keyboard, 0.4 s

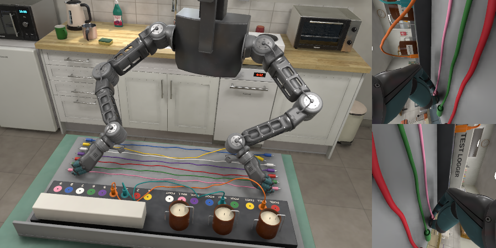R -421 876 871, -82 57 6, -8 -1 -100, 1, tips 15 35 123, 16 58 125, 7 44 65, -10 41 57. L 362 877 800, 82 57 -7, 8 1 100, 1, tips 15 -36 123, 16 -59 124, 7 -44 67, -10 -40 59. Base. Camera 899, 2 59 81, 100 -3 0

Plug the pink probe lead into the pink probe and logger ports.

R> d1 r37 s3 k3 e2 l3 x1 thumb -1 -6 2 index -1 6 3 middle 0 1 -2 ring 0 1 -1 L> a27 r53 k2 q2 j4 x1 thumb -1 6 2 index -2 -7 3 middle 0 -1 -2 ring 0 0 -1
